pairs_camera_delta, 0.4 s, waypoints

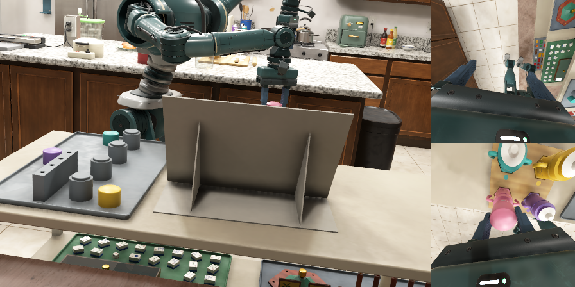R 170 -104 1467, -8 95 29, -96 -1 -27, 49. L 272 -377 1935, -8 95 29, -47 22 -86, 110. Base. Camera 494, 8 -95 -29

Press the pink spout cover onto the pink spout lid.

R: position x=-1 y=+10 z=+3 rotation rx=-0.2 ry=+0.1 rz=+0.0 grip=-12 | L: position x=+0 y=+0 z=+0 | base forward=+0 left=+0 turn_left=+0.0
